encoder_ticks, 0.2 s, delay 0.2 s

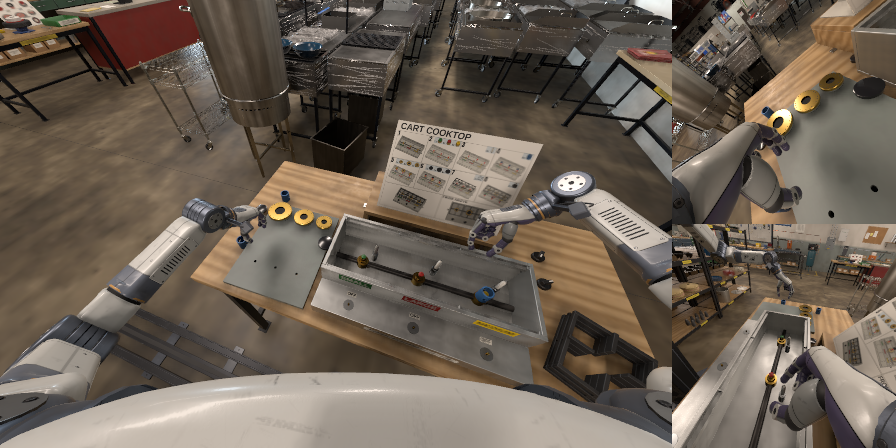R joints 37 66 -42 77 118 -88 -52, 441 -389 1012, -44 23 -87, 46 89 0, 17, tips 15 24 124, 15 70 125, 6 43 74, -10 40 66, -21 39 59. L joints 24 43 -31 95 45 -57 7, 574 271 908, 0 -1 -100, -94 35 0, 54, tips 15 -12 124, 24 -81 126, 7 -81 125, -10 -40 66, -21 -39 59. Torso joints 820. Base. Head 0 52. Camera 125 0 1525, 62 0 -79, 0 -100 0
2473,2803,1575,2925,3394,1046,1451,17,15,24,124,15,70,125,6,43,74,-10,40,66,-21,39,59,2315,2539,1691,3127,2557,1397,2125,54,15,-12,124,24,-81,126,7,-81,125,-10,-40,66,-21,-39,59,820,0,0,2048,2047,2639

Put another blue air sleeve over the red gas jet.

2474,2803,1575,2924,3394,1046,1451,17,15,24,124,15,68,125,6,44,74,-10,41,66,-21,39,59,2285,2536,1732,3042,2482,1443,2208,54,15,-12,124,24,-81,126,7,-82,125,-10,-40,65,-21,-39,60,820,0,0,2048,2047,2639
